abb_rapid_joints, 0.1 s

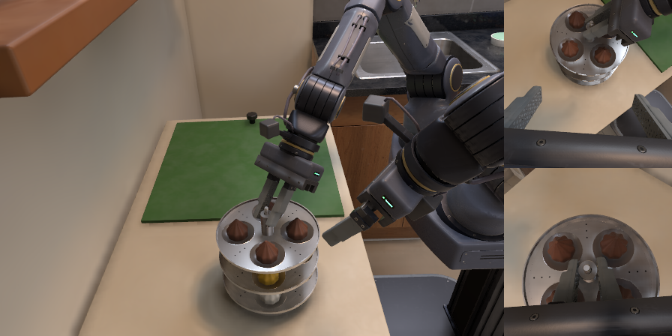R joints -43 56 10 73 -41 33 28, 509 265 185, 45 44 -78, 70 -71 0, 21. L joints 20 -8 -12 102 17 66 -82, 381 370 283, 44 -37 -82, -64 -77 0, 110. Torso joints 535. Base. Camera 496 783 659, 5 -81 -58, -100 -2 -6
T_ROB_R: MoveAbsJ [-42.8,55.5,9.6,73.1,-41.1,32.6,28.4], vmax, fine, tool0;
T_ROB_R: g_MoveTo 20.7;
T_ROB_L: MoveAbsJ [20.4,-7.6,-12.2,101.7,16.8,66.0,-81.6], vmax, fine, tool0;
T_ROB_L: g_MoveTo 110.0;
Set_torso [534.7];
Set_base [0.0,0.0,0.0];

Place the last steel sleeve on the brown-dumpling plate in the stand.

T_ROB_R: MoveAbsJ [-42.9,55.6,9.5,73.0,-41.1,32.7,28.4], vmax, fine, tool0;
T_ROB_R: g_MoveTo 32.7;
Set_base [-0.2,-0.1,0.0];
